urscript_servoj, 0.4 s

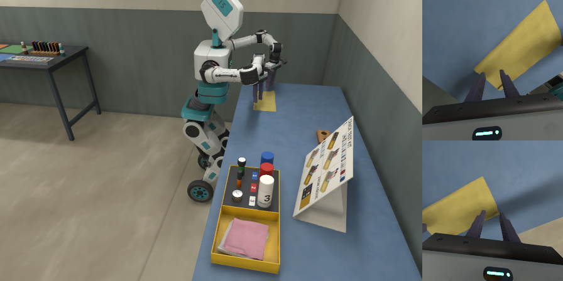R joints 108 39 -95 127 -78 88 -59, 342 -130 69, 5 -2 -100, -56 -83 -1, 42. L joints 102 27 -92 101 -75 94 41, 413 90 76, -7 3 -100, -55 -83 1, 42. Torso joints 279. Base. Camera 345 -1793 888, -15 81 -57, 98 17 -1
servoj([1.8866, 0.6874, -1.6654, 2.2168, -1.3679, 1.5299, -1.0342]) # right
rq_move(172) # right
servoj([1.7857, 0.4758, -1.6106, 1.7681, -1.3156, 1.6360, 0.7069]) # left
rq_move(171) # left
set_torso([0.279])
set_base([0.000, 0.000, 0.0000])

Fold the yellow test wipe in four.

servoj([1.8668, 0.7056, -1.6471, 2.2806, -1.4296, 1.5266, -1.2768]) # right
servoj([1.7780, 0.3710, -1.6295, 1.5984, -1.2764, 1.6420, 0.9396]) # left
set_base([0.000, 0.000, 0.0001])
